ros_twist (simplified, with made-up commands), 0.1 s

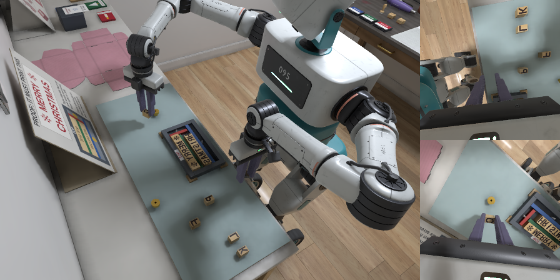R 485 -269 876, 0 0 -100, -53 85 -1, 27. L 317 129 885, 0 0 -100, 100 5 0, 30. Base. Camera 692 503 1626, -35 -56 -75, -88 47 7

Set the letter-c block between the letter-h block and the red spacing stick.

right_twist: {linear: {x: -0.156, y: 0.203, z: -0.002}, angular: {x: 0.02, y: 0.00, z: 1.79}}
right_gripper: {position: 0.023}
left_twist: {linear: {x: 0.000, y: 0.000, z: 0.000}, angular: {x: 0.00, y: 0.00, z: 0.00}}
left_gripper: {position: 0.030}
cmd_vel: {linear: {x: 0.000, y: 0.000}, angular: {z: 0.00}}
